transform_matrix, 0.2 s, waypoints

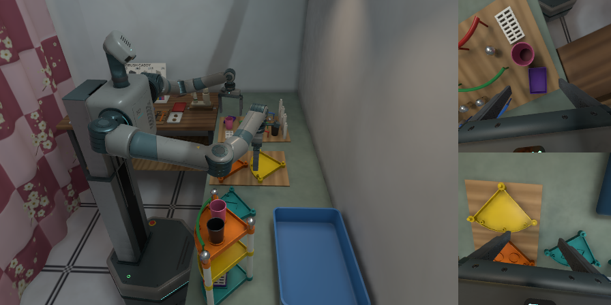R 622 65 155, 0 0 -100, 0 -100 0, 128. L 414 670 79, 1 0 -100, -98 19 -1, 128. Base. Camera 668 -1091 1031, -12 80 -59, 99 14 -2
right matrix: 1.000 -0.001 -0.002 0.622 -0.001 -1.000 -0.002 0.065 -0.002 0.002 -1.000 0.155; gripper: 0.128
left matrix: -0.191 -0.981 0.009 0.414 -0.982 0.191 0.002 0.670 -0.004 -0.008 -1.000 0.079; gripper: 0.128
base: 0.000 0.000 0.000

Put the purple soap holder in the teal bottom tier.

right matrix: 1.000 -0.001 -0.001 0.622 -0.001 -1.000 -0.001 0.065 -0.001 0.001 -1.000 0.155
left matrix: -0.242 -0.970 0.000 0.408 -0.970 0.242 -0.003 0.674 0.003 -0.001 -1.000 0.073
